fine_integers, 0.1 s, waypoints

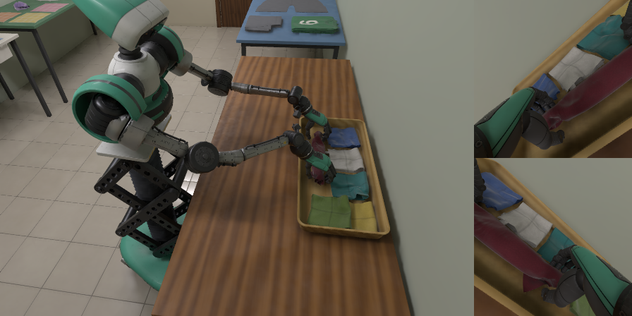R 672 -1 812, 4 0 -100, 100 7 4, 46, tips 15 16 124, 21 78 125, 4 78 125, -13 78 122, -28 80 109. L 673 245 809, 4 0 -100, -100 8 -4, 47, tips 15 -16 124, 21 -77 125, 4 -78 126, -13 -78 122, -28 -80 109. Base. Camera 527 -904 1680, -14 74 -66, 99 15 -3
67217,-96,81172,21187,22803,492,4636,1515,1626,12439,2080,7758,12519,408,7765,12538,-1287,7779,12163,-2771,7999,10888,67310,24472,80863,-21174,22864,-415,4652,1483,-1605,12448,2101,-7748,12530,397,-7767,12571,-1260,-7793,12187,-2783,-7994,10933,0,0,0

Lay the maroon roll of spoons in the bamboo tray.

67217,-96,84172,21162,22770,514,4794,1515,1533,12439,2074,7773,12517,409,7820,12537,-1286,7844,12164,-2770,8093,10887,67310,24472,83863,-21069,22763,-515,4826,1494,-1589,12449,2095,-7700,12529,401,-7774,12567,-1260,-7891,12187,-2781,-8057,10931,17,24,0
